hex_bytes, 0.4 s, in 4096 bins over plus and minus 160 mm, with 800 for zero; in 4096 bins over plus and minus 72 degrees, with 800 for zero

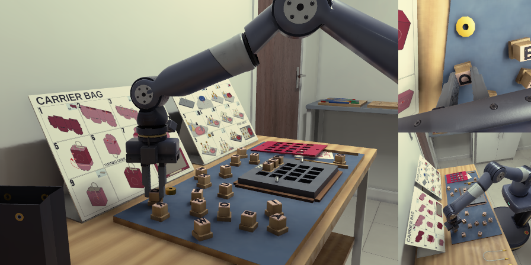R -104 291 747, 1 100 0, 99 -1 -11, 22. Base. Camera 337, 0 20 98, 100 1 0

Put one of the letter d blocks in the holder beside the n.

9339BE5A47FC8055A6FFF800800800
